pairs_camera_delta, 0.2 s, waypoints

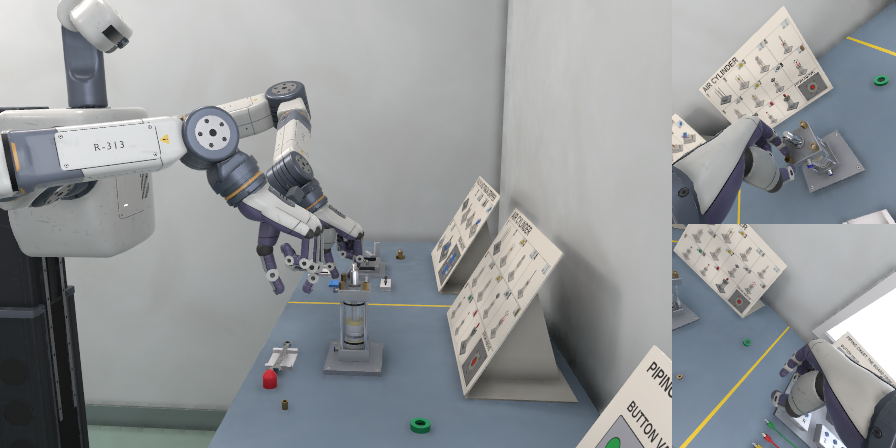R -57 80 818, 1 98 20, 100 -2 8, 12, tips 15 28 124, 16 66 126, 7 44 74, -10 40 66, -22 39 60. L 16 96 1217, 1 98 20, -100 0 3, 7, tips 15 -30 124, 16 -61 125, 7 -44 64, -9 -40 58, -22 -40 53. Base. Camera 517, -1 -98 -20

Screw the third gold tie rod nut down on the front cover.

R: position x=+0 y=+0 z=-1 grip=-1 thumb thumb_x=+0 thumb_y=+0 thumb_z=+0 index index_x=+0 index_y=+0 index_z=+0 middle middle_x=+0 middle_y=-1 middle_z=+0 ring ring_x=+0 ring_y=+0 ring_z=+0 little little_x=+0 little_y=+0 little_z=+0 | L: position x=+0 y=+0 z=-1 rotation rx=-0.2 ry=-27.2 rz=-5.4 grip=+1 thumb thumb_x=+0 thumb_y=-1 thumb_z=+1 index index_x=+0 index_y=-1 index_z=+0 middle middle_x=+0 middle_y=+0 middle_z=+4 ring ring_x=-1 ring_y=+1 ring_z=+4 little little_x=+1 little_y=+1 little_z=+4 | base forward=+0 left=+0 turn_left=+0.0
